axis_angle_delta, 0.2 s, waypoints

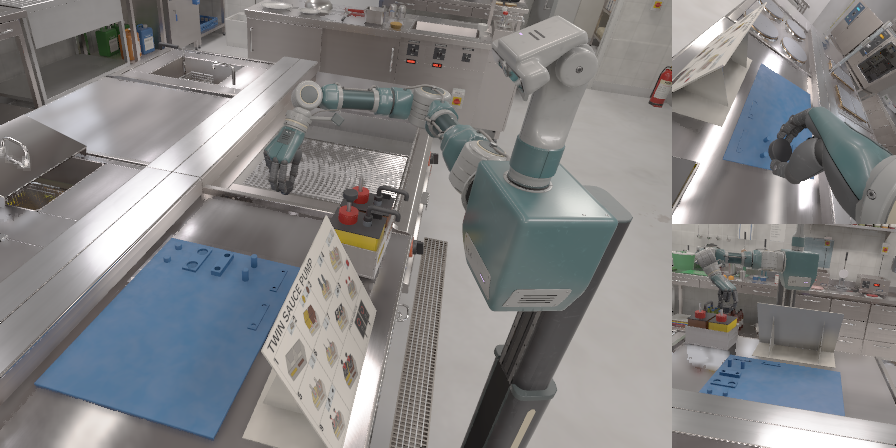R 448 -401 263, 1 0 -100, 55 83 1, 33, tips 15 22 124, 24 69 125, 6 71 125, -10 42 56, -22 42 51. Base. Camera 475 683 892, -12 -82 -57, -99 10 8

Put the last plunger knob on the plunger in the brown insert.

position: -4.2 -3.6 0.9; rotation: -0.86 -0.49 -0.10 0.4; gripper: 1.8; thumb: 0.1 1.7 -0.4; index: -0.1 -0.7 -0.1; middle: 0.0 -0.9 -0.3; ring: 0.0 0.0 0.0; little: 0.0 0.0 0.0
